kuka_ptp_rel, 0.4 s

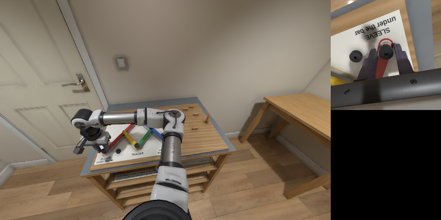R joints 22 88 -85 111 -90 95 -84, 628 254 848, 0 0 -100, 12 99 0, 33. Torso joints 568. Base. Camera 255 -14 1372, 78 -13 -62, -16 -99 0

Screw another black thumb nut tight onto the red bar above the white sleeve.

PTP_REL {A1 0.04, A2 0.13, A3 -0.06, A4 -0.05, A5 0.19, A6 -0.17, A7 -32.11}
GRIP(15.6)
